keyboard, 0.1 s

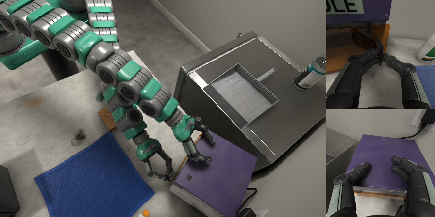R 202 612 208, 75 46 -47, -46 -14 -87, 47, tips 0 -33 145, 12 32 147, -12 32 147. L 75 735 151, 59 36 -72, -77 0 -63, 0, tips 0 10 145, 12 -5 145, -12 -9 146. Camera 804, 8 86 50, 100 -9 0

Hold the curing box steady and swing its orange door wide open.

R> z4 L> a7 w8 i1 e1
